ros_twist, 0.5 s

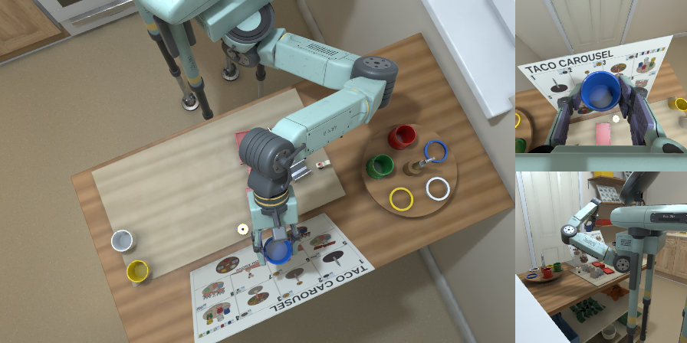R 689 -286 326, 57 -32 -75, -49 -87 1, 55. Base. Camera 646 -304 1120, -13 11 -99, 62 78 0

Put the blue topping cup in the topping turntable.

twist: {linear: {x: 0.086, y: 0.219, z: 0.050}, angular: {x: 0.01, y: 0.01, z: 0.38}}
gripper: {position: 0.047}
cmd_vel: {linear: {x: 0.000, y: 0.000}, angular: {z: 0.000}}
